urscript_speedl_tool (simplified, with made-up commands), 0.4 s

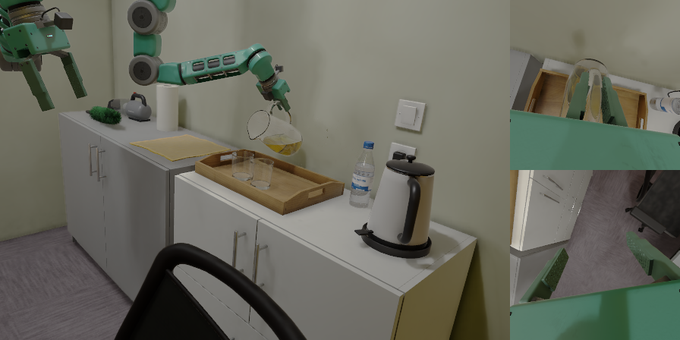R -370 140 795, 33 94 3, -14 8 -99, 104. L 131 243 1469, 49 73 47, 69 0 -73, 21. Base. Camera 499, 2 31 95, 100 -7 0

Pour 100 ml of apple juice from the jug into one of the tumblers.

right: speedl(in_tool([0.000, 0.000, 0.000, 0.00, 0.00, 0.00]), a=5)
right: rq_move(0)
left: speedl(in_tool([0.002, -0.048, 0.019, 0.00, 0.10, 0.00]), a=5)
left: rq_move(255)
set_base([0.000, 0.000, 0.000])
